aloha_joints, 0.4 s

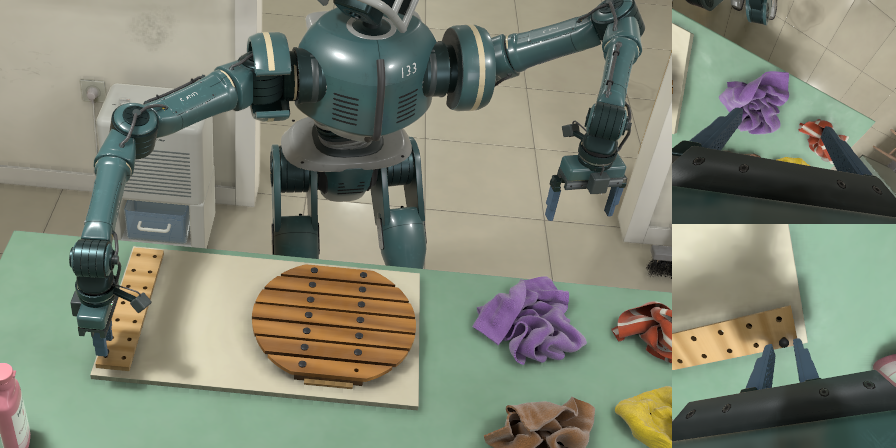R joints 94 60 -110 50 -78 79 -88, 506 -567 846, 0 0 -100, 97 -25 0, 27. L joints -30 129 32 100 122 -80 28, 437 338 1018, 0 0 -100, 0 100 0, 110. Torso joints 323. Base. Camera 1766 -457 2218, -73 18 -66, 18 98 6
[-0.527, 2.251, 0.557, 1.747, 2.129, -1.404, 0.490, 1.00, 1.649, 1.046, -1.918, 0.867, -1.356, 1.387, -1.528, 0.24, 0.323, 0.000, 0.000, 0.000]

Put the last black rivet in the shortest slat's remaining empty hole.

[-0.527, 2.251, 0.557, 1.747, 2.129, -1.403, 0.490, 1.00, 1.611, 1.042, -1.915, 0.861, -1.348, 1.352, -1.531, 0.24, 0.323, 0.000, 0.000, 0.000]
